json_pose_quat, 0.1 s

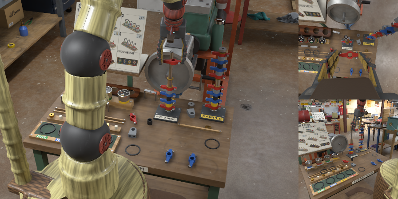R 638 -21 1104, 22 6 -97, 27 -96 0, 72. Camera -550 -412 1806, 75 31 -59, 39 -92 2
{"arm": {"position": [0.638, -0.021, 1.104], "rotation": [0.014, -0.984, -0.136, -0.113], "gripper": 0.072}}

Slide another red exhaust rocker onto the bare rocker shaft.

{"arm": {"position": [0.674, 0.000, 1.134], "rotation": [0.008, -0.990, -0.081, -0.114], "gripper": 0.062}}
